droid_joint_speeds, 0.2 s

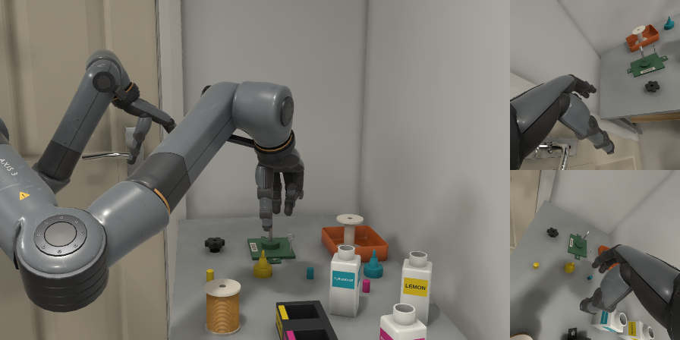R joints 16 57 -2 117 72 -80 -8, 548 -291 1002, 1 0 -100, 76 65 0, 70, tips 17 4 123, 27 90 125, 6 90 124, -13 41 66. L joints 22 -3 -21 128 -12 -115 20, 493 113 1034, 0 0 -100, -100 0 0, 96, tips 17 13 122, 29 -106 123, 6 -107 125, -18 -107 121. Torso joints 657. Base. Camera 48 -1073 1300, 49 84 -23, 86 -51 0

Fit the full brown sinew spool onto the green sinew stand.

[-0.93, 0.10, 0.80, 0.54, 0.41, -0.06, -0.40, 0.27, 0.000, 0.000, 0.000, 0.000, 0.000, 0.000, 0.000, 0.000, 0.000, 0.000, 0.000, 0.000, 0.00, 0.00, 0.00, 0.00, 0.00, 0.00, 0.00, 0.00, 0.000, 0.000, 0.000, 0.000, 0.000, 0.000, 0.000, 0.000, 0.000, 0.000, 0.000, 0.000, 0.000, 0.000, 0.000, 0.00]
